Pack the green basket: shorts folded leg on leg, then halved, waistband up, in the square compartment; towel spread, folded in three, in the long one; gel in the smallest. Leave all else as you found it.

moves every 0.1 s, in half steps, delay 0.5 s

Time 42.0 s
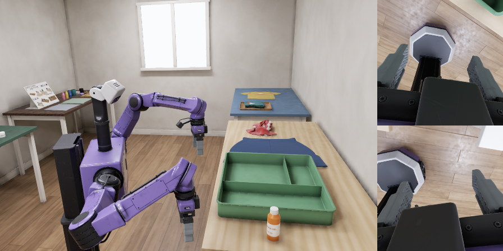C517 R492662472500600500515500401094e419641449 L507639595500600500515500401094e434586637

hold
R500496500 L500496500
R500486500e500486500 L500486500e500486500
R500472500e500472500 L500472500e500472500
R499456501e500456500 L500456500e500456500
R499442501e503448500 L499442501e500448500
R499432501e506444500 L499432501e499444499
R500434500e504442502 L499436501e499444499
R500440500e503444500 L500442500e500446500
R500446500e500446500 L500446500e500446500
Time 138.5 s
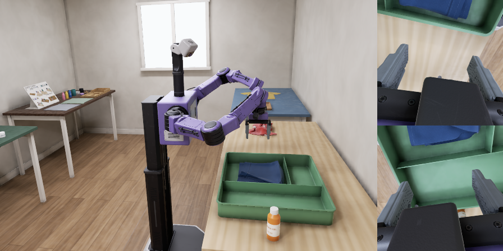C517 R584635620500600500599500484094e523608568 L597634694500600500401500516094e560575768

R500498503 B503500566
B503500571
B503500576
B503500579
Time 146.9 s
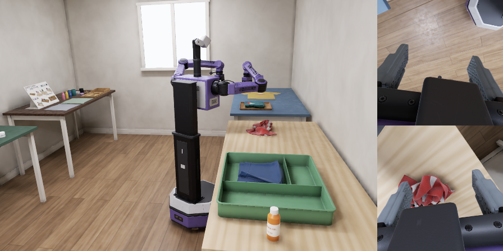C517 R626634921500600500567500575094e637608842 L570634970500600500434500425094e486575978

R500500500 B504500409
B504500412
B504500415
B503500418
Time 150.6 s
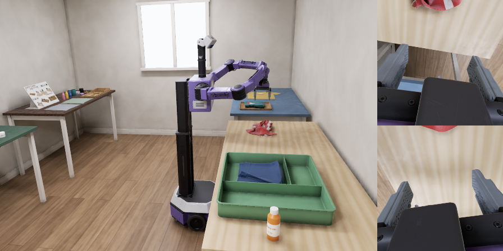C517 R636632820499600500598501481094e582603762 L650632896500600499402500519094e594579959

B533500493
L509504498500500500500 B548499489
B555499487
B554499488
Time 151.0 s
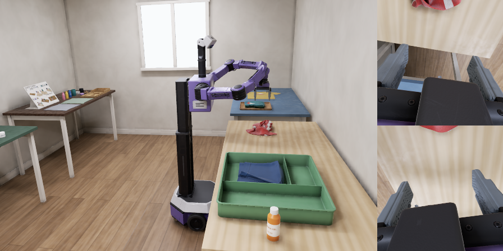C517 R636632820500600500598500481094e582603762 L650632897500600500402500519094e594579959

B545500492
B530500494
hold
hold
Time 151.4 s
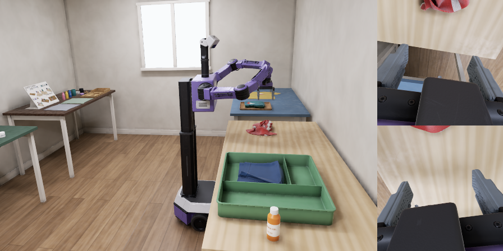C517 R645631817500600500598500480094e592603759 L660631893500600500402501520094e606579956

hold
hold
hold
hold
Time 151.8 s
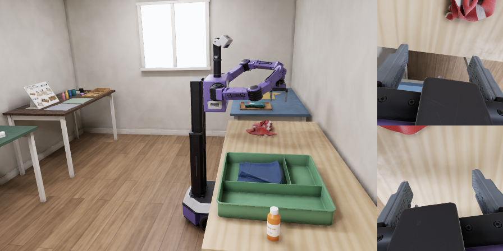C517 R664633810499600500597501478094e607603754 L682633885499600500403499523094e627579950

hold
hold
R497500503500494500460 L483502499500498500460
R500504506500484500460 L473510497500498500460
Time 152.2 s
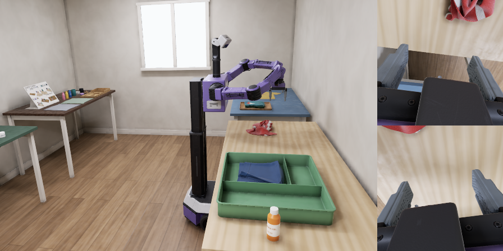C517 R662631810500600500597500477094e607603754 L680631885500600500403500523094e627579950

R502512511500474500460 L458520495500496500460
R502516517501464499476 L445526493500494500477
R502520520501460499500 L432530491500492500500
R501524518501456499500e508524509 L428530490500492500500
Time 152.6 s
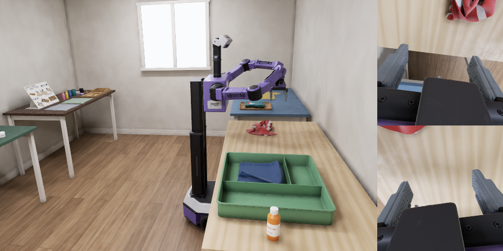C517 R663632810500600500597500477094e607603754 L681632885500600500403500523094e627579950

R502526517501456499500e507522510 L430532489500492500500e488508522
R503530519501456499500e504528510 L435534489500492500500
R503532519501458499500e508538514 L437538487500492500500
R503532519501458499500e505538512 L437538487
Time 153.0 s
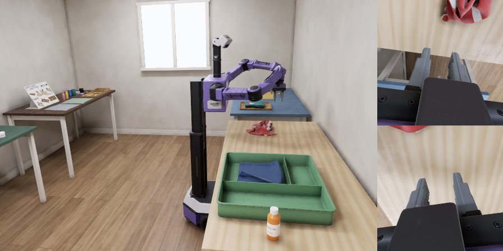C517 R663633812500600500599500489034e608605755 L675635885500600500402500521030e626579953

R501536518501456499500e504534510 L438540486500494503500
R502538517501456499500e501530507 L440540485500494503500
R502538517503456497500 L443540485500492500500
R502540517503458497500 L444542483500492500500
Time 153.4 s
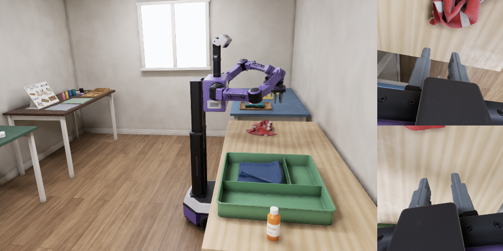C517 R664638815500600501599500515034e609609756 L664640883501600500401501516030e623580957

R502542517503458497500 L445544485500494500500
R502544517503458497500 L447544484500494500500
R502546517503456497500 L448544482500494500500
R501546516503456497500e497534508 L450544481499494501500
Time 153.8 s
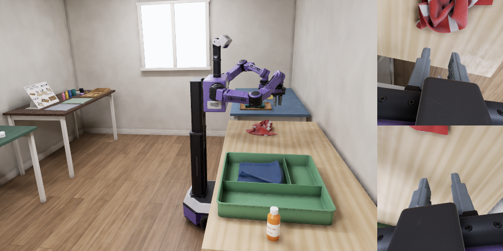C517 R664643818500600502592499539034e610615758 L653646881500600500401500513030e623581958

R501548516503456497500e497536511 L451546480499494501500
R502550514503458497500 L454546480499494501500
R502554514503458497500 L456548478
R502558514502458496500 L458550478500496500500e525512471
